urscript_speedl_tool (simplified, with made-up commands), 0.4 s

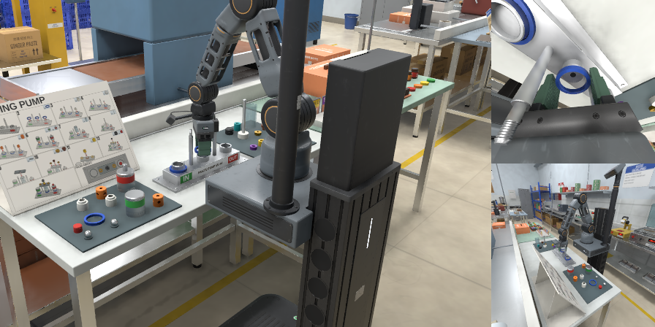R -112 653 1498, 0 100 1, -23 -1 97, 52. Base. Camera 730, 2 43 90, 100 -4 0

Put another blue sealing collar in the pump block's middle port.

speedl(in_tool([0.001, 0.001, 0.026, 0.00, 0.00, 0.00]), a=5)
rq_move(125)
set_base([0.000, 0.000, 0.000])
